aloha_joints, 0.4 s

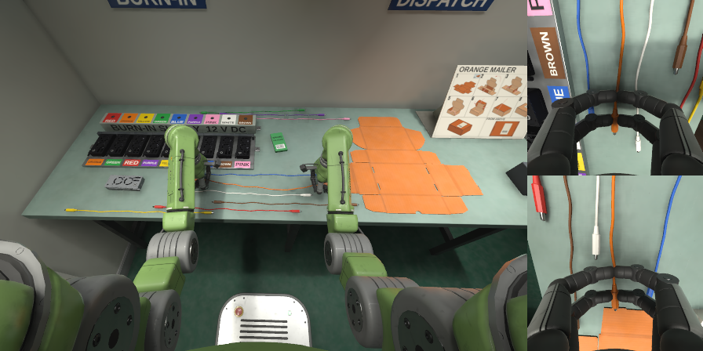R joints 0 15 18 81 64 -152 56, 540 -199 22, 0 1 -100, 99 12 0, 0, tips 18 -6 129, 18 5 130, -18 9 129, -18 -11 129. L joints 6 4 40 67 50 -134 42, 553 246 24, 8 0 -100, -100 2 -8, 0, tips 19 8 130, 18 -5 130, -18 -10 129, -18 10 129. Torso joints 680. Base. Camera 106 2 715, 57 1 -82, 2 -100 0
[0.109, 0.065, 0.702, 1.166, 0.881, -2.340, 0.739, 0.00, 0.019, 0.008, 0.130, 0.018, -0.005, 0.130, -0.018, -0.010, 0.129, -0.018, 0.010, 0.129, 0.008, 0.258, 0.318, 1.419, 1.114, -2.649, 0.979, 0.00, 0.018, -0.006, 0.129, 0.018, 0.005, 0.130, -0.018, 0.009, 0.129, -0.018, -0.011, 0.129, 0.680, 0.000, 0.000, 0.000]

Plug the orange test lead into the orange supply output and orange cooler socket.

[0.108, 0.060, 0.723, 1.161, 0.899, -2.361, 0.761, 0.00, 0.018, -0.010, 0.116, 0.018, 0.023, 0.106, -0.018, 0.015, 0.110, -0.018, -0.015, 0.109, 0.017, 0.251, 0.335, 1.420, 1.133, -2.655, 0.998, 0.00, 0.018, 0.011, 0.115, 0.018, -0.022, 0.107, -0.018, -0.016, 0.109, -0.018, 0.015, 0.110, 0.680, 0.000, 0.000, -0.001]
